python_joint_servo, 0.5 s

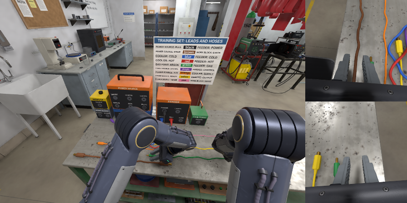R joints -32 35 -52 120 -67 39 132, 388 -430 85, 4 -71 -71, -100 -5 0, 22. L joints -48 56 -5 92 -36 87 157, 373 40 86, -3 71 -71, 100 4 0, 23. Torso joints 511. Base. Camera 60 7 690, 80 8 -59, 10 -100 0
right.servo_j([-0.551, 0.609, -0.904, 2.093, -1.175, 0.685, 2.300])
right.gripper.move(0.022)
left.servo_j([-0.829, 0.984, -0.080, 1.612, -0.636, 1.519, 2.745])
left.gripper.move(0.023)
torso.move(0.511)
base.move(0.000, 0.000, 0.000)

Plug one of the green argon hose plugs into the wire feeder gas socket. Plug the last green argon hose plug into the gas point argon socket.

right.servo_j([-0.487, 0.688, -0.844, 1.984, -1.105, 0.688, 2.251])
left.servo_j([-0.795, 1.033, -0.100, 1.540, -0.659, 1.512, 2.702])
